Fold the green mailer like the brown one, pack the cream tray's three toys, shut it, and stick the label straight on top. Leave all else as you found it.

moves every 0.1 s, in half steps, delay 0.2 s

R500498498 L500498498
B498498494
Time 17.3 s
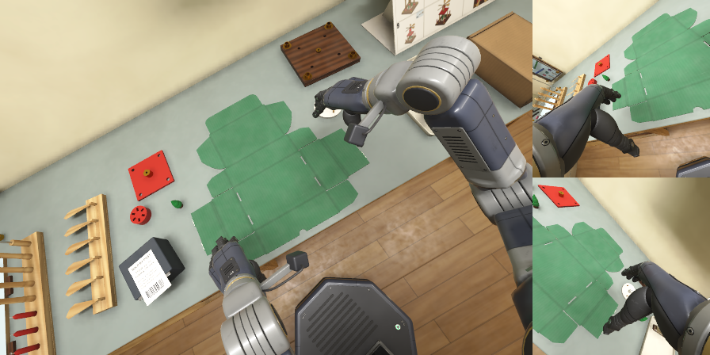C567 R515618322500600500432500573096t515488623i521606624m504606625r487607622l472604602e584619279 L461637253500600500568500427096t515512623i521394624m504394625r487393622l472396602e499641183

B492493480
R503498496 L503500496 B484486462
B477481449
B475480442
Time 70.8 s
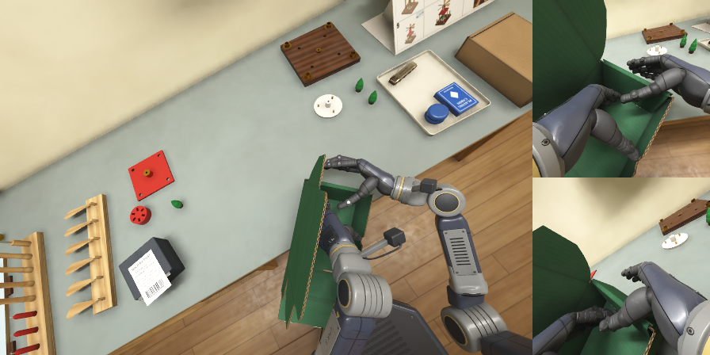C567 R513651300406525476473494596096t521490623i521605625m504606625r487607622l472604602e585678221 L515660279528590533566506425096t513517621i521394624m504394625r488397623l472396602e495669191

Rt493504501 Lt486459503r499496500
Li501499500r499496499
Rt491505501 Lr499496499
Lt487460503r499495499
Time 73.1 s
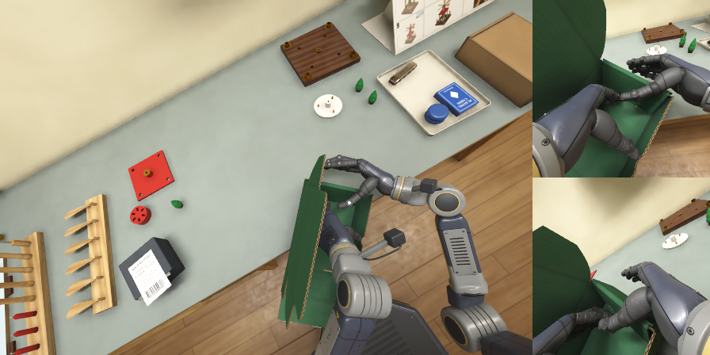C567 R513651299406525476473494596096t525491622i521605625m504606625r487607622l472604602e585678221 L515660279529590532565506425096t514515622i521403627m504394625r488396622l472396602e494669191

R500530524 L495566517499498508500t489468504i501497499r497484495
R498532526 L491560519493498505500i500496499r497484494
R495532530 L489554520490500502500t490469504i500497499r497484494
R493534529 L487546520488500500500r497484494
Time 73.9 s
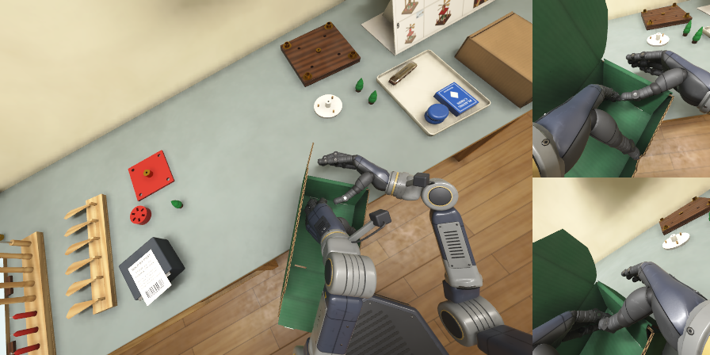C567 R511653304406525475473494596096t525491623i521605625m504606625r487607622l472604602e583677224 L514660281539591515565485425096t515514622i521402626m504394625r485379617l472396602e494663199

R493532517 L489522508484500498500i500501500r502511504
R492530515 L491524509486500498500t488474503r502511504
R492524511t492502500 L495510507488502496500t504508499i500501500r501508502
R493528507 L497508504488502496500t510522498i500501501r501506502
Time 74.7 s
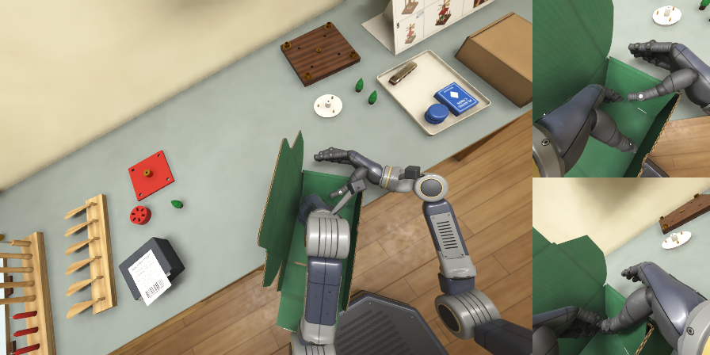C567 R510656308407525475473494596096t520491623i521605625m504606625r487607622l472604602e582675226 L511661283545589498563466430096t514510624i521405627m504394625r488390620l472396602e493655206

Lt501501500i500499500r499507502
Lr498507502
L503500509r498506503
L505490519497500495500i501498499r498506503
L508492526i501497499
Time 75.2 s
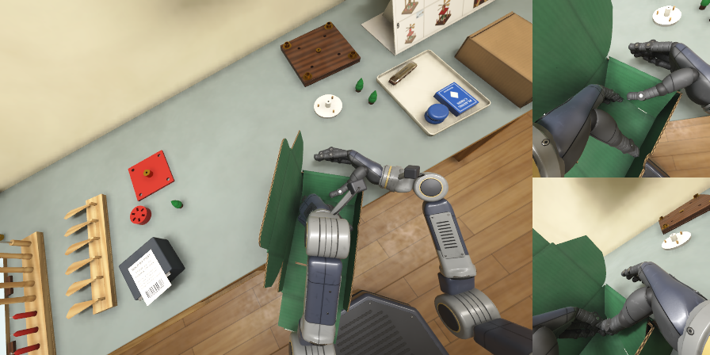C567 R509656308407526475473495596096t519491623i521605625m504606625r487607622l472604602e582675226 L511661283545589498563467430096t515512623i520405627m504394625r488393621l472396602e493656206

L508502526i503496499
R494522497 L507510517i503497500r500498499
R496516499 L507518509r501496499
R501498506 L507520507i504495499r502495498
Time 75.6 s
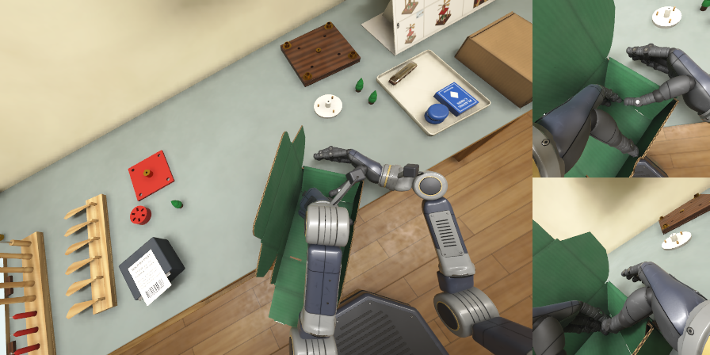C567 R509656309407526475472495596096t519492623i521605625m504606625r487607622l472604602e582675227 L511661288546589497564465432096t514511623i517406626m504394625r486399624l472396602e494652209

R512478514 L507520505t502501500i505494499r502493498
R527468533t498500500 Li505493498r501491498
R543470549t501497501 Li504494499r500490498
R548484554t502496501 Lt500502499r500489498
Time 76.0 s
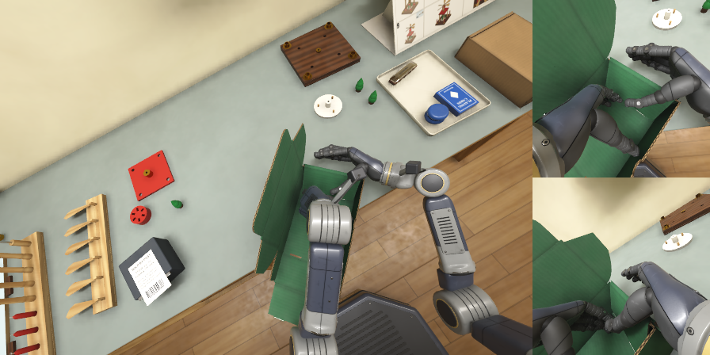C567 R511653311407524473471495596096t513494623i521605625m504606625r487607622l472604602e581673231 L511662289544590498565467431096t515512623i520405627m505394625r488400622l472396602e494652209

R546500554t502495500 Lr498490498
R534522540 Li502498500m499500501r497491498
R519544521
R506550503 Li501499500
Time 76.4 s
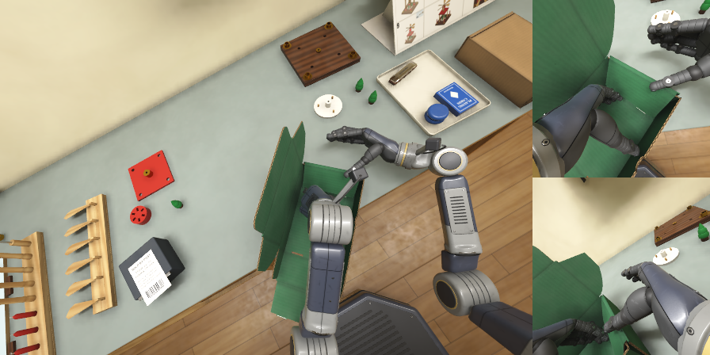C567 R520650321406523473471494596096t514489624i521605625m504606625r487607622l472604602e582670238 L512662289544590499564467431096t515511623i522402626m505394625r490395621l472396602e494653208

R500542488t490500500 Lt500503499r496492498
R496532485 Lt500504499m498501501r495492498
Rt479497500 Lr495491498
Rt475495499 Lt500504498i502499499r494491498
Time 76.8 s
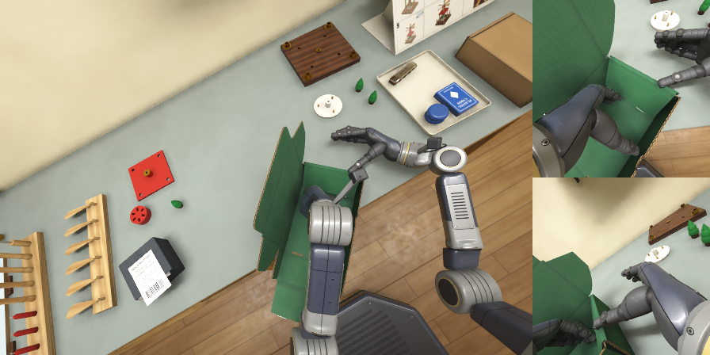C567 R523656323406521474472495596096t536490623i521605625m504606625r487607622l472604602e583670237 L512661289545590499564467431096t515511623i521402626m504393625r490394621l472396602e494653208

Rt472495499 Li502498499r494491498
Rt469494498 Lt502505498m499501500r493491498
Rt466494497 Lt497503498
R496522487t464494497 L501516496495508495500t501504499i502499500r493490497
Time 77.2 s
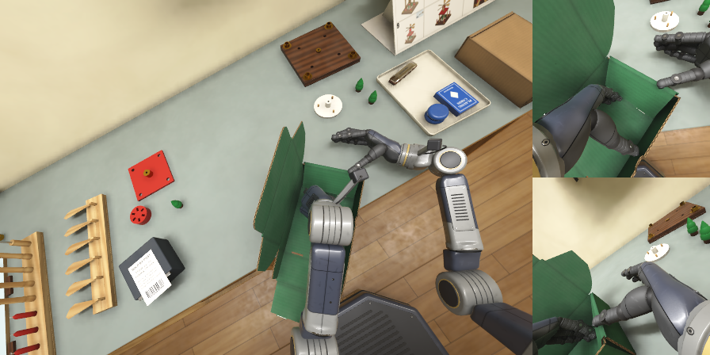C567 R523656323406521474472496596096t537491623i521605625m504606625r487607622l472604602e583670237 L512661289544590499564468430096t514511623i521402626m504393626r490394622l472396602e494653208

R501524482t464493496 L499514492495514493500t497503498r492490497
R504526474t463492495 L496512489495520493500t499502499i503501501m501500500
R505524466t463489494 L494512487495526493500t503502499r492491497
R506526460t461487492 L490510486497532493500t501499502i503502501r491492497
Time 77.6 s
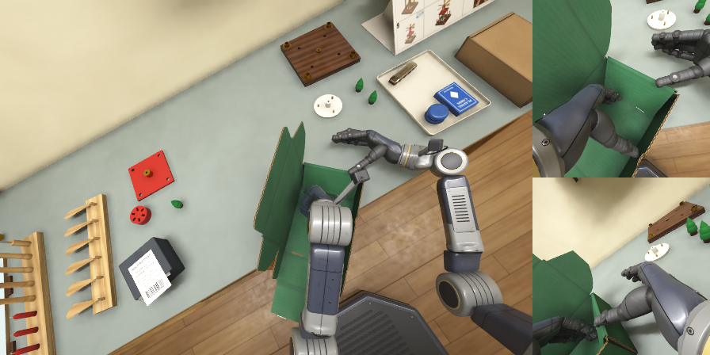C567 R523655321406521474472496596096t534494624i521605625m504606625r487607622l472604602e583671235 L512661288544590496560467427096t513513621i520401626m503394626r489393622l472396602e493653208

R507526457t460484491 L488510484497534493500t502499502i503502501
R503528452t460480489 L488510484497534495500i503500500
R500530449t459478486 L488512484497534495500i502497499
R494532448t460475485 L488512488497534493500t500499500i502495498r496492497
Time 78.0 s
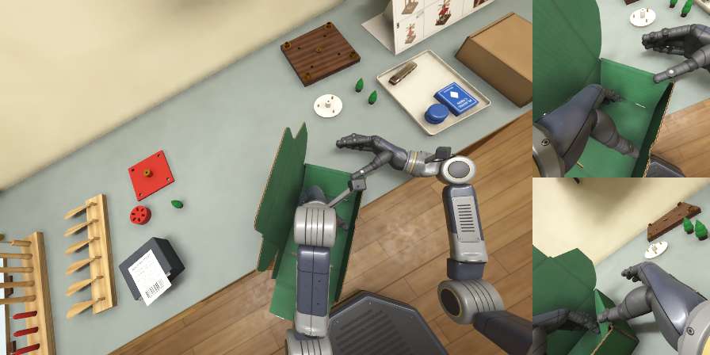C567 R526655315406521475473496596092t530498626i521604625m504606625r487607622l472604602e585674230 L510661285543589486541467415096t514513623i521406627m504394626r485392621l472396602e490653207

R490532450t461474484 L487512490497532493500i502493498m501498499
R489534456t463475484 L489512492495526493500i501493498
R488534462t463477484 L489512494495520495500r497490497
R488532472t461481485 L490512496495514495500i500497499r498492498
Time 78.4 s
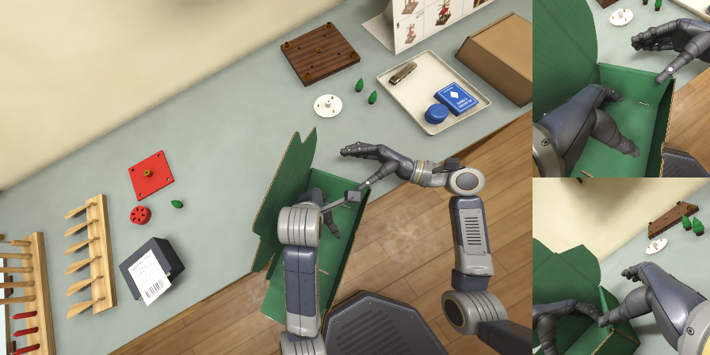C567 R527654309406521474473497596096t527492624i521604625m504606625r487607622l472604602e586677225 L509661282538589477521467408096t515512623i523403626m504394625r484394621l472396602e488652207

R491532480t460485486 Li499499500r499493498
Rt460486487 Li499500500
Rt461487487 L496512497i498501500r500494499
Rt461488488 Li499502500r500495499
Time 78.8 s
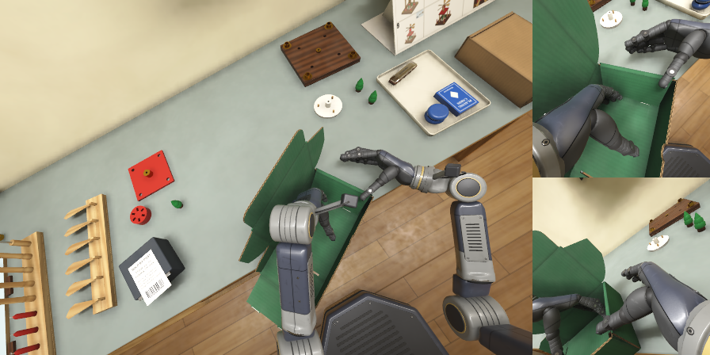C567 R527655306406521474472498596096t527484621i521604625m504606625r487607622l472604602e587677224 L508661282537589474514467407096t515512623i522401625m504394625r485391621l472396602e487652207

Rt460488488 Li499502501r501495499
R492520485t461490489 Li500502501
R496502487 Li500502501r501496499
R499488492t464490489 Lr502496499
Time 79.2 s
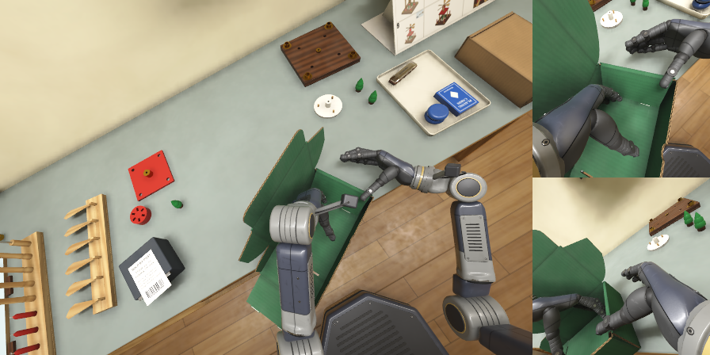C567 R527654306406522473472498596096t526484621i521604625m504606625r487607622l472604602e587677224 L507661281536590474514467407096t515512623i520404626m504394625r486391621l472396602e487652207

R504480499t469493490 Lr502497499
R512482514t477495492 Li500494499m499500500
R522490538t484498494 Li500490498r501498499
R526504551t487502496 Li500491497
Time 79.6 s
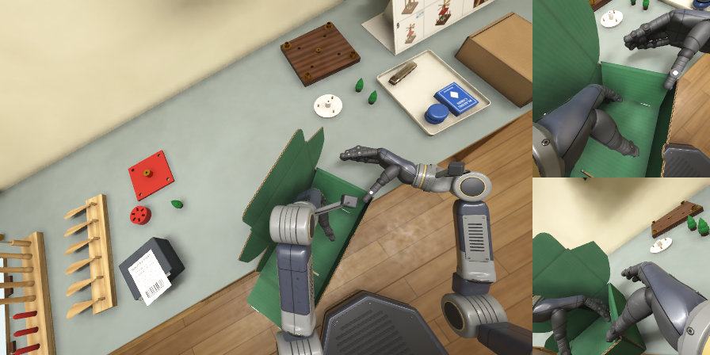C567 R526650305407523473472497596096t505480619i521604625m504606625r487607622l472604602e586677225 L507661281536590474515467407096t515512623i521405627m504394625r487391621l473396602e487652207

R523522550t490505499 Lr499502500
R515538535t495505500 Lr498505502l499499500
R503554517t492507501 L490508496495498493500m501499501r498508503
R497554504t487510501 Lr498509503
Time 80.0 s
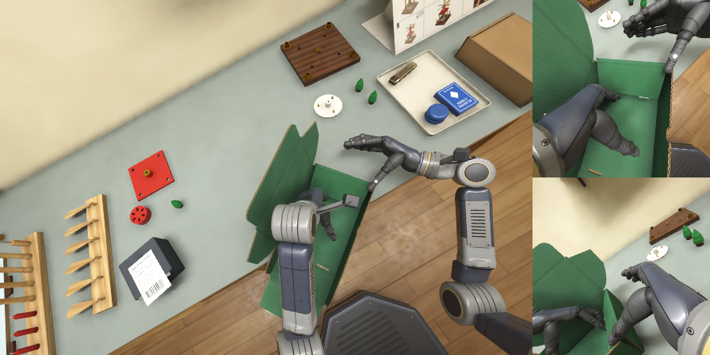C567 R530650315406522474472495596096t508478618i521604625m504606625r487607622l472604602e585673232 L508661282536590474513467406096t515512623i520398625m503394625r489385619l473396602e488652207

R491546493t484512502 Lr498510503l498499499
R487538490t478513503 Lr498510503
Rt472513502 Lr498508503
Rt468513502 Lm501499499l499497498
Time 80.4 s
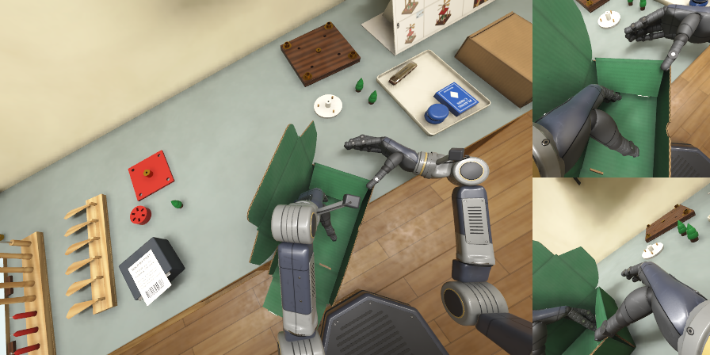C567 R531655315406521474472496596096t528478619i521604625m504606625r487607622l472604602e586674231 L508661282536589474513467406096t515512623i520399626m504394626r488390620l472397603e487652207

Rt467514502 Lr498506502
Rt468516503 Lm501498499
Rt469517503 Ll499496498
R486526496509500497500t470519504 L492510501l499496497
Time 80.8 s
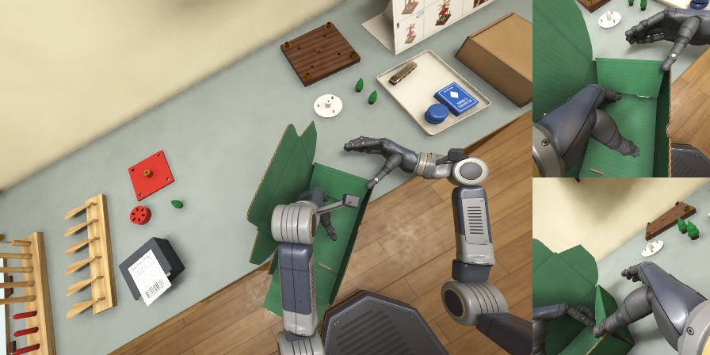C567 R531655315406521472471497596096t530480620i521604625m504606625r487607622l472604602e586674231 L508661282536589474513467406096t515512623i520399626m504395626r488393621l472398604e487652207

R485526496508498499500t470520504 L493510509495498495500m501497499l499495497
R482526497508496499500t470521504 L495512521497498495500
R484528498508496499500t470520503 L501512531l500497498
R484528498508494499500t470520503 L507512535499500496500m501496499
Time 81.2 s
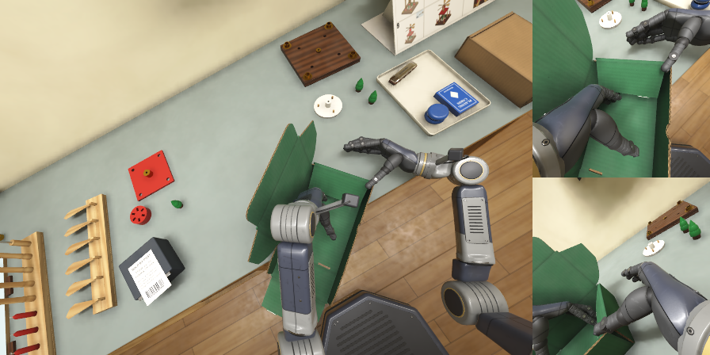C567 R530655314407522471469497595096t531483621i521604625m504606625r487607622l472604602e586674232 L508661282537589474514467407096t515512623i520399626m504395626r488394622l471396602e487651208

R484528499508492499500t469520502 L510514538498500498500i501495498r499499500
R484528499506492499500t468519502 L514514541498500498500i502492497m500499500r500496500
R484528499506494499500 L516514541501500496500i503490497m500502501r501493499
R486528500506494499500t468518501 L518514539i503489496r501491499l500501500
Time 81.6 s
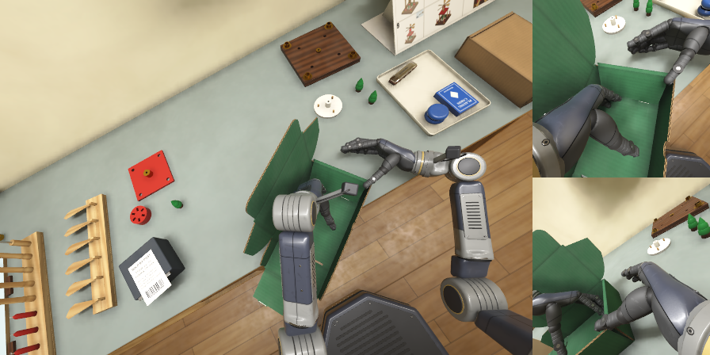C567 R529655313409522465464496593096t531487622i521604625m504606625r487607622l472604602e585672234 L508662289537590477516469406096t515512623i519401626m505392625r486403623l472393601e489648211

R486528500508492499500t467518501 L520514538501500496500i502489496m499502500r501489498l500501501
R486528500508492501500t467516500 L521514532i503489496r501488497l500502502
R488530500506494501500t466514500 L516516525501502496500i504488496r500489497
R488530498506496499500t466511499 L514514516r500491498
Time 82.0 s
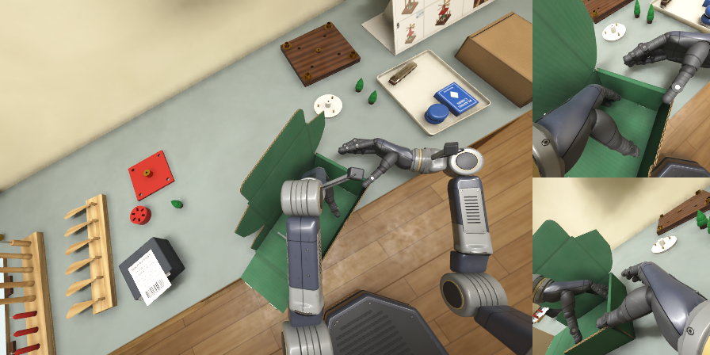C567 R528655313411522459457496590096t530492624i521604625m504606625r487607622l472604602e585671237 L512662298537591480519472406096t515512623i519398625m504394625r487398622l471394601e492642215

Rt466509498 L509514507t501501500i505489496
Rt465507498 Li506489496
Rt465505497 Lt503501500
Rt466504497 L507514505496504497500i507488495r499497499
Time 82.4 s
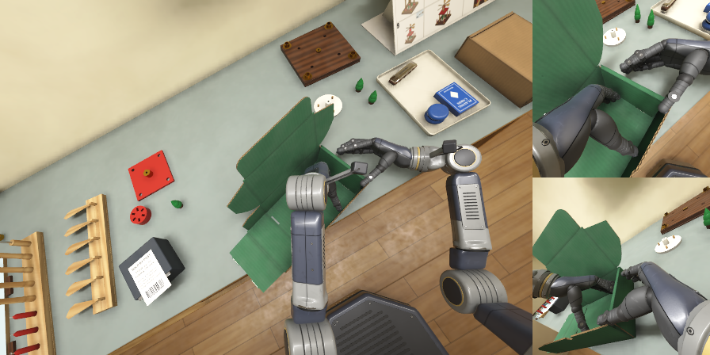C567 R528655312412522457455496589095t530495625i521604625m504606625r487607622l472604602e585670238 L513662300537591482519473406096t513511623i518396625m504394625r488391621l472395602e492642215

Rt466503496 Lt504502499i508488495r499498500
R492532499t466502496 Li508487495r498498500
R492532497t466500496 L510514504t505502499r498499500 B501498501
R495532493t465500495 L510514500497506495500t504503499i508486494r497499500 B501496503
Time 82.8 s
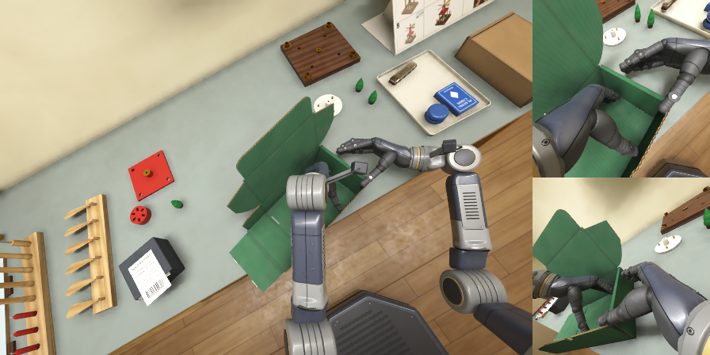C567 R527655313412522457456496589096t529494625i521604625m504606625r487607622l472604602e585670238 L513662300536591481519473406096t514511623i519397625m504394625r489391621l472395602e492641215

R497532491506502501500t465499495 L512514500i509486494 B502495505
R500532488t466498495 L512512498t504501500r496500500 B503494506
R500532486506502499500t467497495 L513512494497506495500t504500500i510485493 B504492507
R501532484506502499500t467496495 L513512494497508495500t505499500r496501500 B504490509
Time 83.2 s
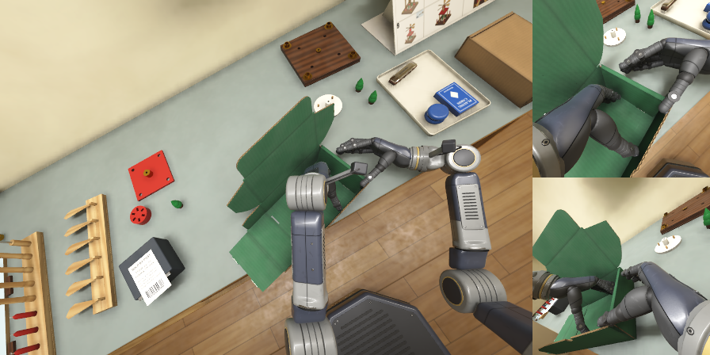C567 R527655313412521458456496590096t528493624i521604625m504606625r487607622l472604602e586671238 L513662300536591482519473406096t514511622i520397625m504394625r489391621l472395602e493642216

R503532482506502499500t468495495 L515512494496508497500t505499500r495502501 B504489510
R503530480506502499500t468495495 L515512492496508497500t504498501i510484493 B505488511
R503528478506502501500t468494495 L516512488i509485493r495503501 B505487512
R504528476506504501500t468493495 L515512484495508495500t503502500r496504501 B505487513
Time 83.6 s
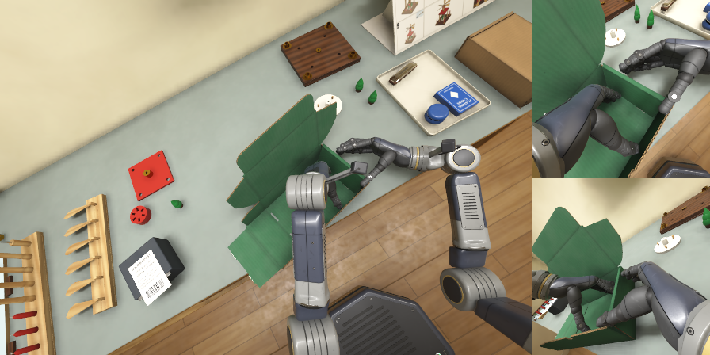C567 R527655313412522458456497590096t530492624i521604625m504606625r487607622l472604602e587673239 L513662301536591482518474405096t517506623i522393624m504394625r488390621l472395602e495644217

R506528475506504501500t469493495 L515512484494508497500i507487494 B506486513
R504528472508504501500t469492494 L515512484496508497500r496505502e495508493 B506485514
R504526474508504501500 L515512484496508497500t502503499r496506502 B506485514
R506526473506502499500t468492494 L515512482494508497500i506488494r496505502 B506486514
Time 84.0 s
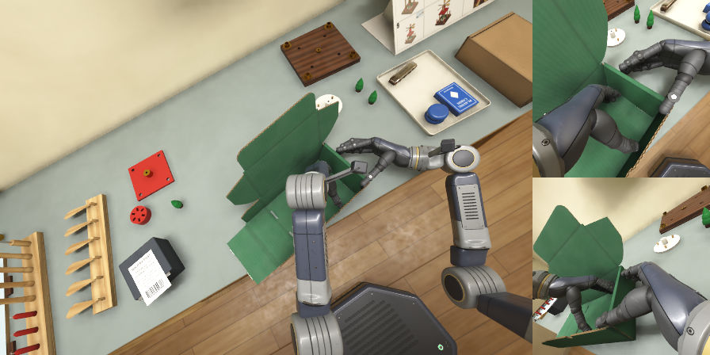C567 R527655313412522458456496590096t531490624i521604625m504606625r487607622l472604602e590676240 L513662301537591482518474405096t517506624i523393624m504394625r488391620l472395602e496646218

R506526473506502499500t468491494 L515512482494508497500i505489494r496506502 B506486513
R506526475506504501500 L515512484494508497500i505489495 B506486513
R506526475t468490494 L513512484t501502500i505490496r496507503 B506487512
R506524475508502501500t469490494 L512512486495506495500i504491496 B505488512
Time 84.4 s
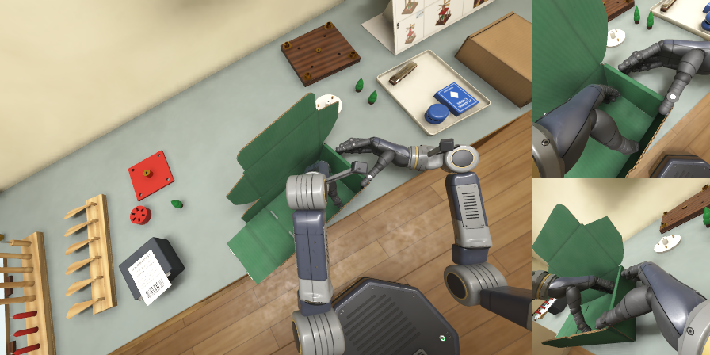C567 R527656314412522458456497590096t532489623i521604625m504606625r487607622l472604602e593678241 L513662301536591482518474405096t517506623i523392623m504394625r487391621l472395602e497648219

R504524476508502501500 L512514486495508495500i504493497r497507503 B504489511
R503524478508502501500t468491494 L510514485i503495498r497507502 B504490509
R501524480 L510514487492506497500t500502500i503499500 B504491508
R501524482508500499500 L510514489i503501500 B503493507
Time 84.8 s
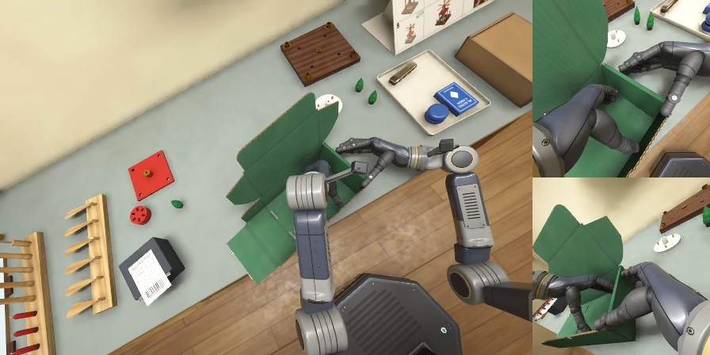C567 R527656313412521457456497590096t533488622i521604625m504606625r487607622l472604602e595679242 L513662301536591482519474405096t517506624i522392623m504394625r487392622l472395602e498649219

R501522484508500499500t465491494 L510514489t499502500i502502501r498506502 B502494506
R500522486t465492494 L508514489492504497500t498503499i502503501 B502496504
Rt465492494 Lt499504499i502505502
R498524490t464492494 Lt499504499i501506502
